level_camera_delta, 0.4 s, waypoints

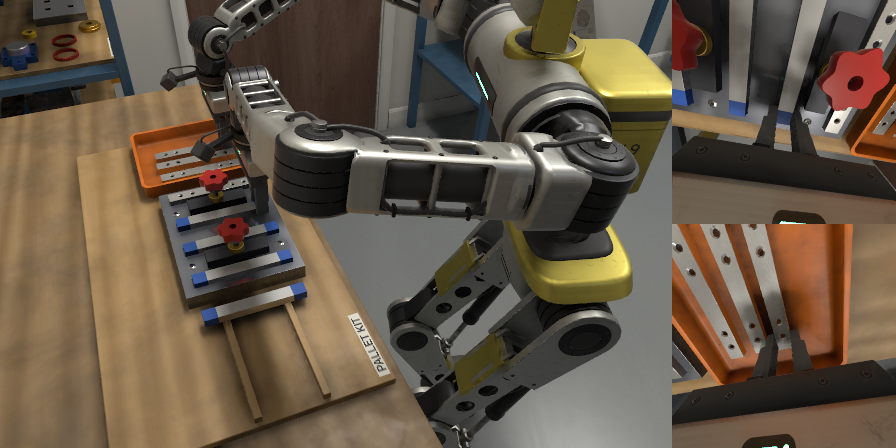R -215 636 962, 0 100 0, -37 0 93, 19. L -125 620 751, -1 100 0, -36 0 93, 19. Base. Camera 1520, 0 67 75, 100 0 0

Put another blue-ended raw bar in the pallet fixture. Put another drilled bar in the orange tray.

R500500500500500500481 L501500500501500500481 B500500500
